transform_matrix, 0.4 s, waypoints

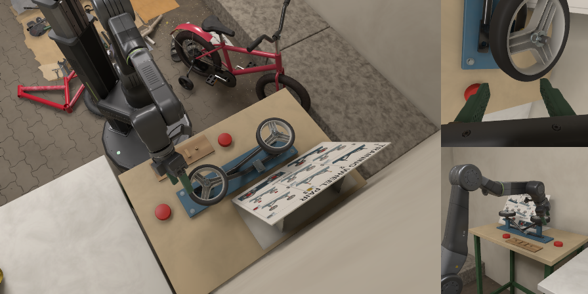R 509 -425 150, 48 -31 -82, 79 -25 56, 68. Camera 688 -628 964, -13 40 -91, 93 36 3
matrix: 0.377 0.792 0.480 0.509 0.917 -0.247 -0.312 -0.425 -0.128 0.558 -0.820 0.150; gripper: 0.068

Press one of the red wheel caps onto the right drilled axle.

matrix: 0.766 0.313 0.562 0.485 0.552 -0.768 -0.325 -0.454 0.330 0.559 -0.761 0.119
